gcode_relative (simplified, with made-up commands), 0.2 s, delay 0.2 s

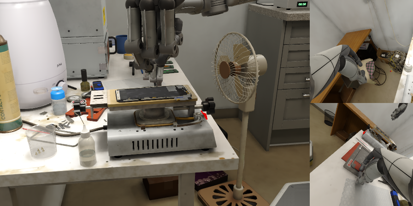R 660 -100 9, 0 7 -100, 1 100 7, 0, tips 18 40 123, 20 59 124, 7 47 72, -11 45 64. L 713 388 207, 0 0 -100, -58 -82 0, 6, tips 17 -35 122, 19 -66 124, 7 -47 80, -11 -44 71. Camera 756 804 325, -9 -92 -38, -99 10 -2

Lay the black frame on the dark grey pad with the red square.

T1 G91 G1 X0.3 Y-0.3 Z1.0 A0.0 B0.0 C0.0 S5.7
T1 M100 (thumb) 0.2 1.0 0.2
T1 M100 (middle) -0.5 -0.1 1.2
T1 M100 (ring) 0.0 0.1 1.6
T2 G91 G1 X0.0 Y0.0 Z0.0 A0.0 B0.0 C0.0 S5.2
